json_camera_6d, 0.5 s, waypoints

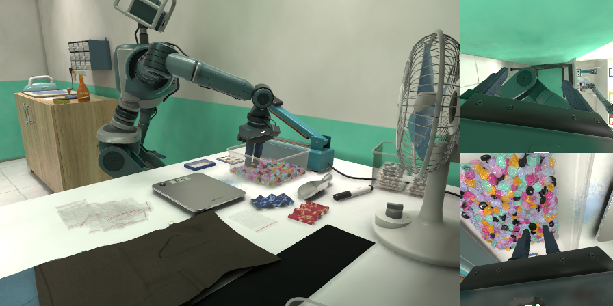R 70 26 1042, -11 91 39, -74 19 -64, 26. L -377 69 1925, 90 28 -34, -1 -76 -65, 110. Base. Camera 1103, -1 -96 -27
{"right": {"position": [0.070, 0.026, 1.042], "rotation": [0.659, 0.362, -0.659, -0.744, 0.188, -0.641], "gripper": 0.026}, "left": {"position": [-0.377, 0.069, 1.925], "rotation": [0.437, -0.584, 0.684, -0.006, -0.762, -0.647], "gripper": 0.110}, "base": [0.000, 0.000, 0.000]}

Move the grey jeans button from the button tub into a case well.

{"right": {"position": [0.075, 0.022, 1.038], "rotation": [0.639, 0.473, -0.607, -0.741, 0.164, -0.651], "gripper": 0.013}, "left": {"position": [-0.377, 0.069, 1.925], "rotation": [0.437, -0.584, 0.684, -0.006, -0.762, -0.647], "gripper": 0.110}, "base": [0.000, 0.000, 0.000]}
